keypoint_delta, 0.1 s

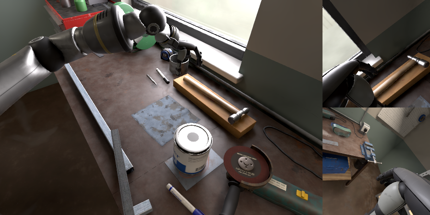R -202 250 -386, 0 100 0, 98 0 -18, 81, tips 13 -10 103, 18 89 104, 3 90 105, -11 90 102, -24 88 86. L 86 334 530, 14 99 -8, -84 8 -54, 75, tips 12 5 105, 20 -83 106, 5 -83 106, -9 -34 55, -18 -33 50. Camera 536, -2 70 71, 100 2 0

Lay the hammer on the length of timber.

done
